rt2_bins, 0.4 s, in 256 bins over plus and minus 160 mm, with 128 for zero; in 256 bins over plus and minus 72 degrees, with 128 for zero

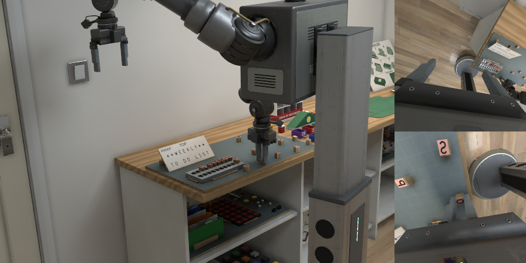R 305 -217 38, 0 0 -100, -99 17 0, 19. L 563 289 472, 0 0 -100, 0 -100 0, 110. Base. Camera -715 1408 750, 61 -74 -30, -78 -63 -4

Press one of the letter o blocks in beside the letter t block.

0 133 135 160 128 128 128 232 128 128 128 128 128 128 0 128 128 128
